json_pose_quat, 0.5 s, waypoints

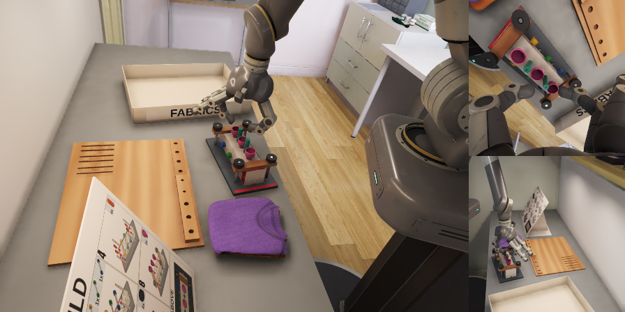R 454 -151 112, 6 -3 -100, 98 -17 6, 40, tips 0 -33 158, 30 125 157, 0 30 160, -30 125 157. Camera 367 574 588, 10 -77 -62, -96 -23 14
{"arm": {"position": [0.454, -0.151, 0.112], "rotation": [0.030, 0.766, 0.642, 0.011], "gripper": 0.040, "thumb": [0.000, -0.033, 0.158], "index": [0.030, 0.125, 0.157], "middle": [0.000, 0.030, 0.160], "ring": [-0.030, 0.125, 0.157]}}

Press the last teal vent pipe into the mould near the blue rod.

{"arm": {"position": [0.454, -0.150, 0.179], "rotation": [0.029, 0.767, 0.641, 0.011], "gripper": 0.041, "index": [0.030, 0.124, 0.157], "middle": [0.000, 0.031, 0.160]}}
